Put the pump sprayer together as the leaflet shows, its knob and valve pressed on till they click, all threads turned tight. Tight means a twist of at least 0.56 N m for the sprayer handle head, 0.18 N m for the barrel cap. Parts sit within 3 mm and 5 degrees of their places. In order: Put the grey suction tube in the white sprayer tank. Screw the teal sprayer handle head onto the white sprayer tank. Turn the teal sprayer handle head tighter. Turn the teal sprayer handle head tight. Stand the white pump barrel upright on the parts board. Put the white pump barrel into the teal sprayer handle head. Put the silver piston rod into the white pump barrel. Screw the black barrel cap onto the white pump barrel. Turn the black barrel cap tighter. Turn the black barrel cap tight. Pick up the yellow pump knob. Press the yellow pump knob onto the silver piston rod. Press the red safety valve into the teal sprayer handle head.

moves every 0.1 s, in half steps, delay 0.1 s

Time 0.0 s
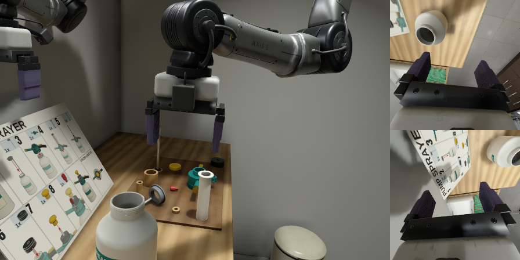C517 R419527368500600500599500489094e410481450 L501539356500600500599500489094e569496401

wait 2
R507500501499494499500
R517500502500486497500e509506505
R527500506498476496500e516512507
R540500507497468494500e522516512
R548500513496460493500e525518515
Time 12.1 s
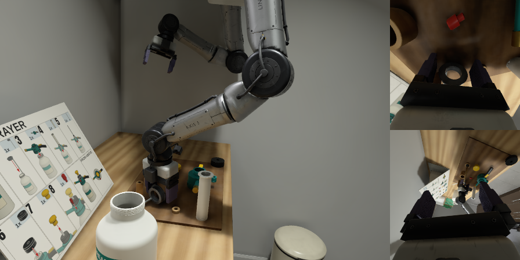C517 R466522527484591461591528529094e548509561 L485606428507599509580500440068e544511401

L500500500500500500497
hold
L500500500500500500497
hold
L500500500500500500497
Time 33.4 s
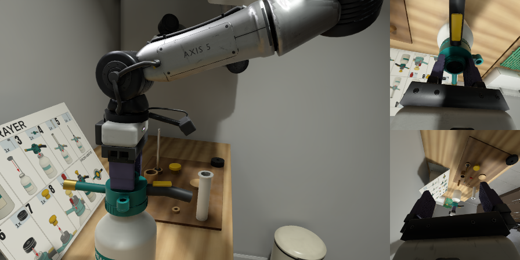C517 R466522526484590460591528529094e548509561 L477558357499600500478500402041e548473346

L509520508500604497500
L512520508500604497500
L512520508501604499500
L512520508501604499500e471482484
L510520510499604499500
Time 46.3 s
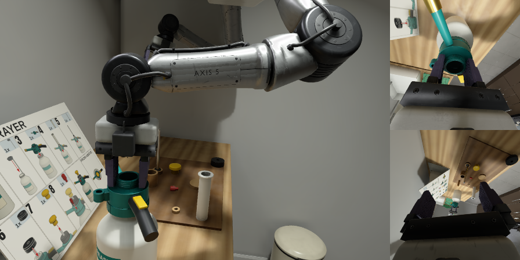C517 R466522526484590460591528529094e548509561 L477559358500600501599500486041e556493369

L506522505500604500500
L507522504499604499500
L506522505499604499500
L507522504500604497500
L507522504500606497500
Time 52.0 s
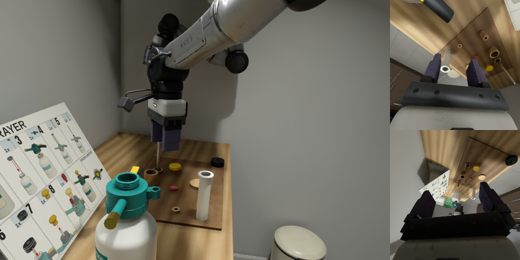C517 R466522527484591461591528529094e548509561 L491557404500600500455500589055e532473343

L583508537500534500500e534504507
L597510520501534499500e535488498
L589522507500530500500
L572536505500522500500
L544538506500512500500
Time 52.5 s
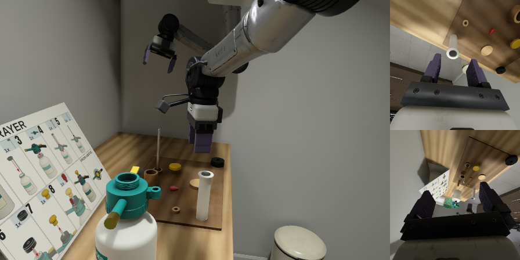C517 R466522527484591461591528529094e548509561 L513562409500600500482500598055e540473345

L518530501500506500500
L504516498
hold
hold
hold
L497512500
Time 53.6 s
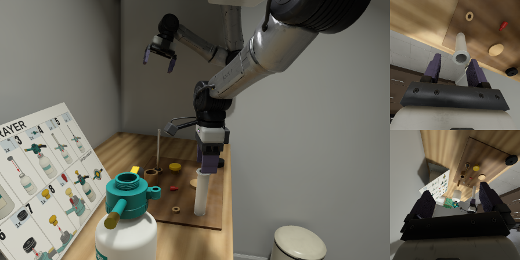C517 R466522527484591461591528529094e548509561 L515576410500600500484500599055e542481351

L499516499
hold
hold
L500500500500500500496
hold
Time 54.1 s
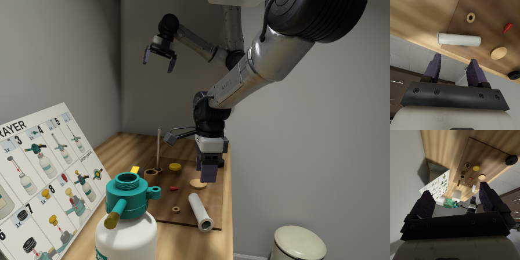C517 R466522527484591461591528529094e548509561 L515579410500600501484500599055e542482351

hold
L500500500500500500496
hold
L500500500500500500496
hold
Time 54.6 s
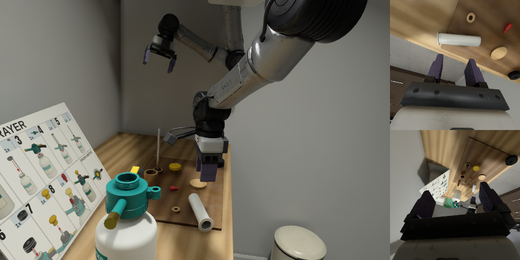C517 R466522527484591461591528529094e548509561 L515579410500600501484500599044e542482351

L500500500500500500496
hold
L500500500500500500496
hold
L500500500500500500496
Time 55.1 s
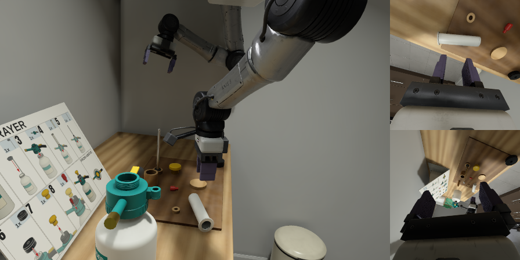C517 R466522527484591461591528529094e548509561 L515579410500600501484500599035e542482351

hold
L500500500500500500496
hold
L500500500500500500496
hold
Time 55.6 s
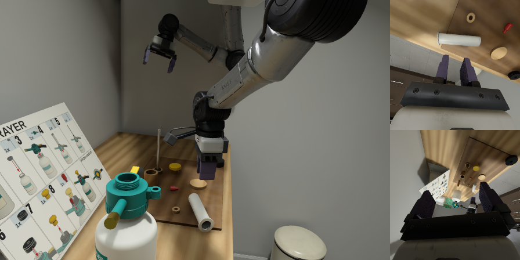C517 R466522527484591461591528529094e548509561 L515579410500600501484500599024e542482351

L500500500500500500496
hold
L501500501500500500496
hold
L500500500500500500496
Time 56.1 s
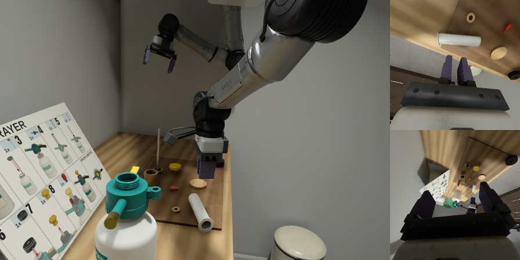C517 R466522527484591461591528529094e548509561 L515579410500600500484500599015e542482352

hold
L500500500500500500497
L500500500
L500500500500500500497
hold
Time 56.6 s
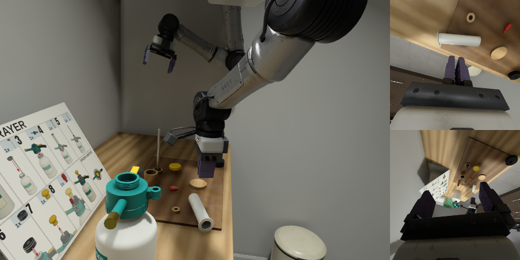C517 R466522527484591461591528529094e548509561 L515579410500600501484500599002e542482351

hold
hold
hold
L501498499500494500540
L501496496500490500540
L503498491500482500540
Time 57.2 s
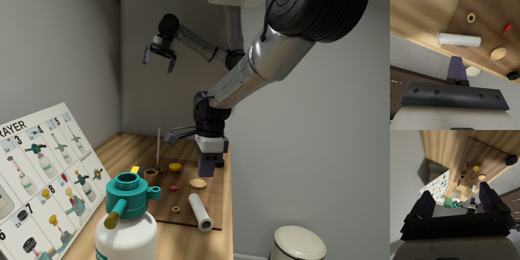C517 R466522527484591461591528529094e548509561 L515578409500600500480500598000e542481351

L501500490500472500540
L501500487500466500540
L502500486500464500540
L504500484500462500538
L505502486500462500500e526494505
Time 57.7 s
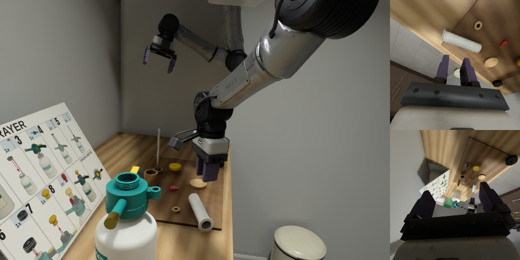C517 R466522527484591461591528529094e548509561 L516578406500600501451499587036e546479351

L502504486500462500500
L504506487500462500500
L501506487500464500500
L502506489500464500500
L502508489499462501500
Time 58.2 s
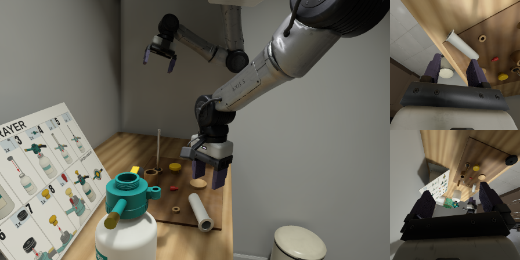C517 R466522527484591461591528529094e548509561 L516580403500600501427499568056e551479352

L502510489500462500500
L502510489500462500500
L501510490500462500500
L504512490500462500500
L503512491500464500500
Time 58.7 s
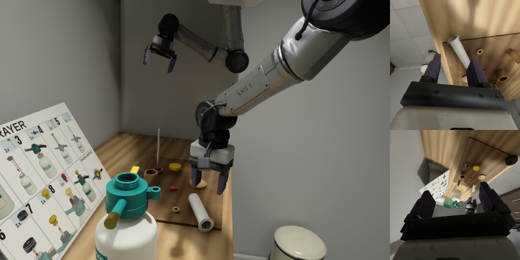C517 R466522527484591461591528529094e548509561 L517582400500600501408499538056e556479355

L501512490500464500500
L501512490500462500500e526510522
L503512491500462500500
L503512494500462500500
L501512493499464499500
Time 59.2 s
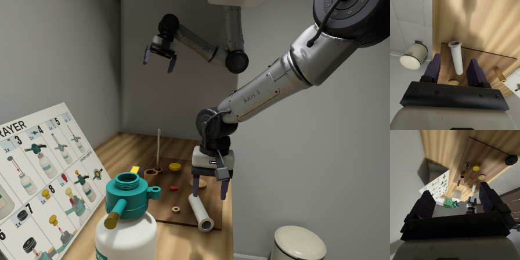C517 R466522527484591461591528529094e548509561 L518586397500600501400500500056e563482361

L501516493499464499500
L501528493500468500500
L501540496500474500500
L500540497499484501500
L499532499
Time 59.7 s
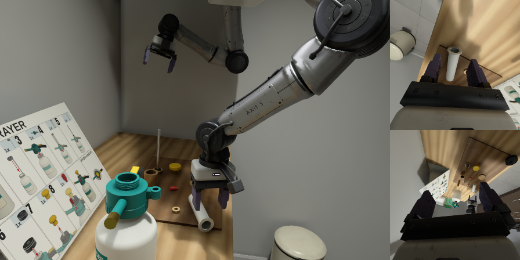C517 R466522527484591461591528529094e548509561 L518594396500600500403500474056e565487368

L500518500
L500506500500500500500
hold
hold
L500510500
L500524500
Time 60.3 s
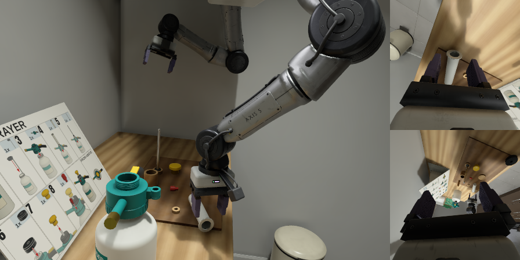C517 R466522527484591461591528529094e548509561 L518596396499600500404500474056e565488369

L500542500
L500550500503500500500
L500544500
L500532500
hold
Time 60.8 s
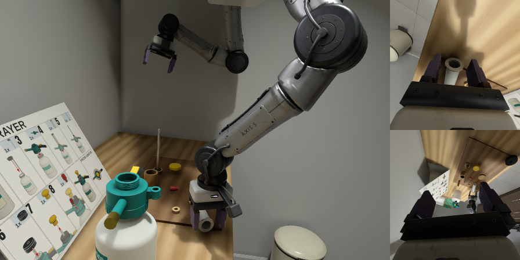C517 R466522527484591461591528529094e548509561 L518607396500600501403500474056e560494374

L500504500
hold
L500500500499500499496
L500500500
hold
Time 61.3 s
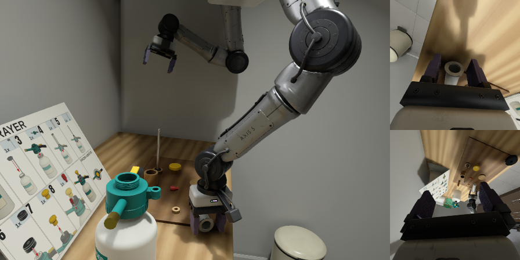C517 R466522527484591461591528529094e548509561 L518609396500600501403500474056e559495375

hold
L500500500501500501496
hold
L500500500500500500496
hold
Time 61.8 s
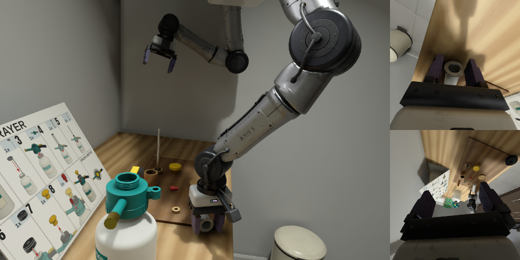C517 R466522527484591461591528529094e548509561 L518609396499600501403500474044e559495375

L500500500500500500496
hold
L500500500500500500496
L500500500
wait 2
L500486503
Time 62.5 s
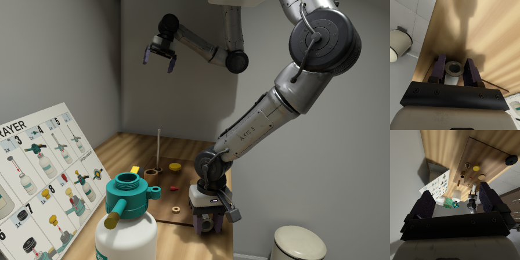C517 R466522527484591461591528529094e548509561 L518609396500600501403500474039e559495375

L499470507
L496448513
L494432521e529472486
L491428533e529476492
L490432543e524484498
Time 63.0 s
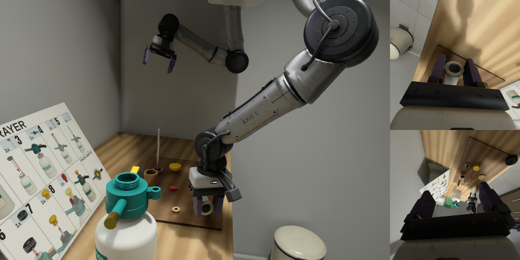C517 R466522527484591461591528529094e548509561 L517596399500600501403500474039e564490372

L485438551
L483446559
L483454561
L486460558
L486466553
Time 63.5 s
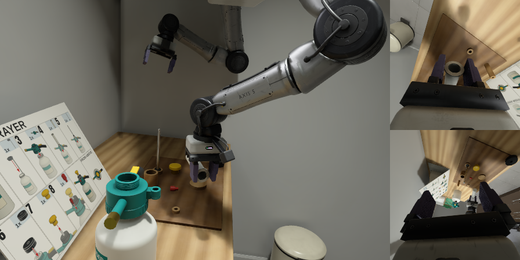C517 R466522527484591461591528529094e548509561 L513580415500600501403500474039e569489375

L486470547
L488474539
L492480529
L496490516
hold
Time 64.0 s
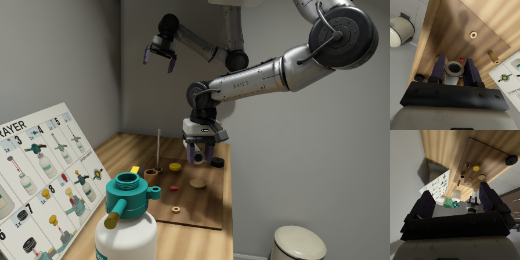C517 R466522527484591461591528529094e548509561 L510574424500600501404500474039e569492379

L500500500
hold
L500498500
L500486500
L500474500499502499500
L501466499496504499500
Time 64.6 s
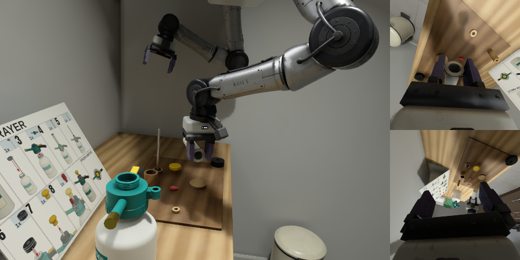C517 R466522527484591461591528529094e548509561 L511571424500600501403500474039e570491378

L501468496493508499500
L504480493486516498500
L503494491479522496500
L503500491473524497500
L504502490473526497500e490514513
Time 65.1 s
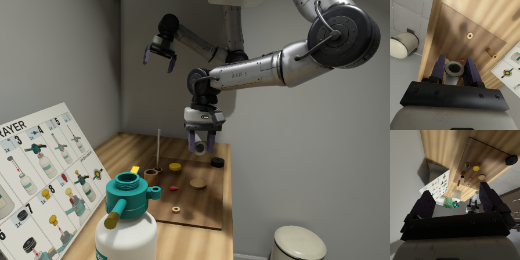C517 R466522527484591461591528529094e548509561 L511567422501599485401499489039e568492378

L504502487473528499500
L504502487472528501500
L502500489472526501500
L501500490473526502500
L502500489473528505500
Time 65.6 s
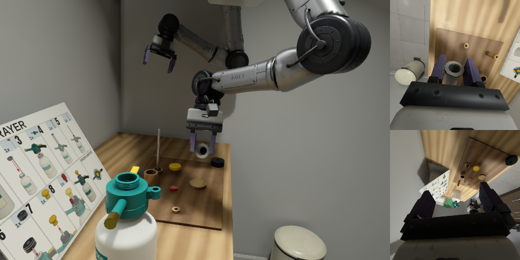C517 R466522527484591461591528529094e548509561 L512567419494592461401500515039e565495380

L501500487472528507500
L500500489473526508500
L500500492475526509500
L500500492475528509500
L498502493473528511500
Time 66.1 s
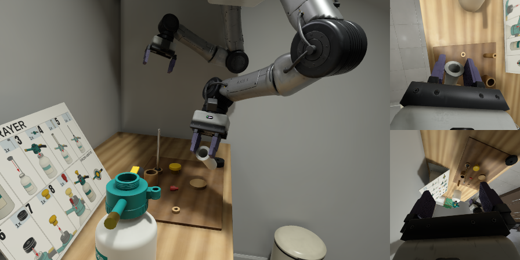C517 R466522527484591461591528529094e548509561 L512567417477580445407499537039e563496380

L498502493475526512500
L498502493476526513500
L498502493478528515500
L497502494478528515500
L498502496479528516500
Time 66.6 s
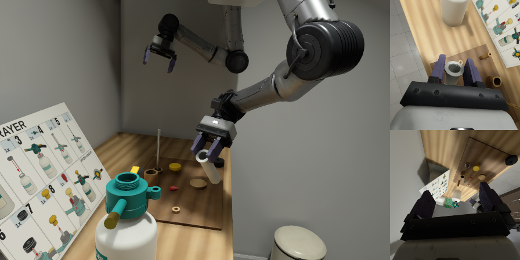C517 R466522527484591461591528529094e548509561 L512568415453562438420499560039e561497379

L498502496479528519500
L498502496481528520500
L497500497482526519500
L497500497484526520500
L499500499484528523500
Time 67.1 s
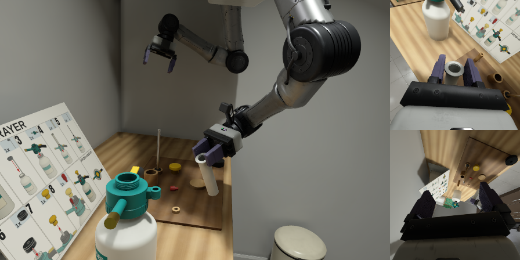C517 R466522527484591461591528529094e548509561 L511568414428541443438499578039e559497379

L500502497484528523500
L500502497487528523500
L499500499488526524500
L500500500488526524500
L501502501489526523500
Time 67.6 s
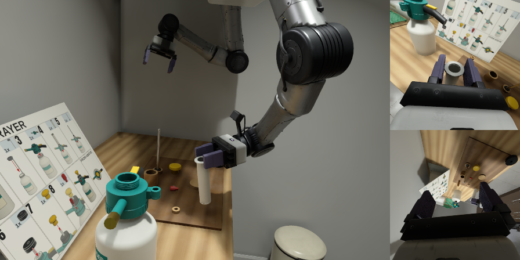C517 R466522527484591461591528529094e548509561 L511568413408513462462499593039e556499379

L500500500492524520500
L500500500496516516500
L500500500498510511500
hold
hold
